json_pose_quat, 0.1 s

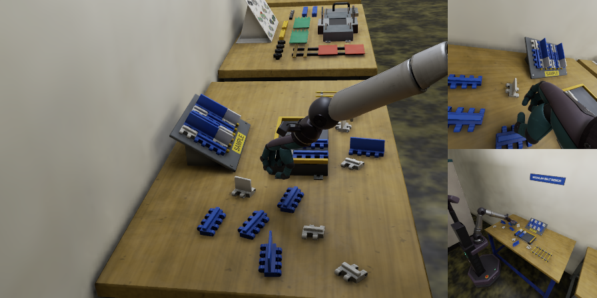R 612 -157 73, 17 16 -97, 74 -67 2, 7, tips 17 31 106, 18 63 108, 6 43 74, -10 40 66, -21 39 60. Base. Camera 471 1023 766, 20 -87 -45, -98 -18 -8
{"arm": {"position": [0.612, -0.157, 0.073], "rotation": [0.040, -0.908, -0.402, -0.110], "gripper": 0.007, "thumb": [0.017, 0.031, 0.106], "index": [0.018, 0.063, 0.108], "middle": [0.006, 0.043, 0.074], "ring": [-0.010, 0.040, 0.066], "little": [-0.021, 0.039, 0.060]}, "base": [0.000, 0.000, 0.000]}

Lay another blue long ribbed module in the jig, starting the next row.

{"arm": {"position": [0.633, -0.098, 0.068], "rotation": [0.051, -0.868, -0.483, -0.101], "middle": [0.006, 0.044, 0.074]}}
